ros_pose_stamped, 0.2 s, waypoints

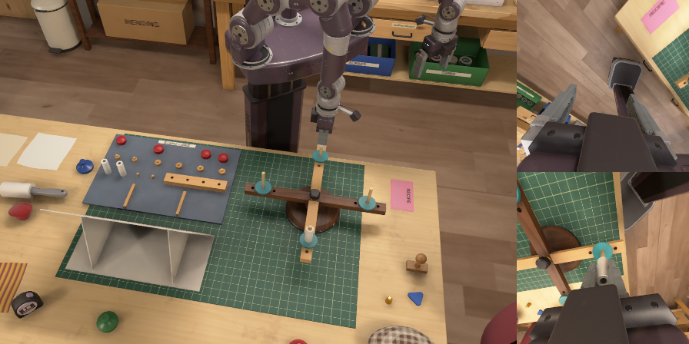R 304 -50 179, -1 -1 -100, -82 58 0, 21. L 285 346 313, 0 0 -100, 0 -100 0, 94. Base. Camera 1168 -665 1311, -57 25 -78, 42 91 -1
right_pose: {position: {x: 0.3043, y: -0.0497, z: 0.1793}, orientation: {x: 0.459, y: -0.888, z: 0.001, w: 0.005}}
right_gripper: {position: 0.0212}
left_pose: {position: {x: 0.2850, y: 0.3455, z: 0.3129}, orientation: {x: 1.000, y: 0.000, z: -0.001, w: 0.000}}
left_gripper: {position: 0.0940}
base: {forward: 0.0000, left: 0.0000, turn_left: 0.000}

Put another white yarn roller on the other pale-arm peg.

right_pose: {position: {x: 0.3048, y: -0.0497, z: 0.1537}, orientation: {x: 0.459, y: -0.888, z: 0.001, w: 0.004}}
right_gripper: {position: 0.0003}
left_pose: {position: {x: 0.2851, y: 0.3456, z: 0.3128}, orientation: {x: 1.000, y: 0.000, z: -0.001, w: 0.000}}
base: {forward: 0.0002, left: 0.0002, turn_left: 0.000}
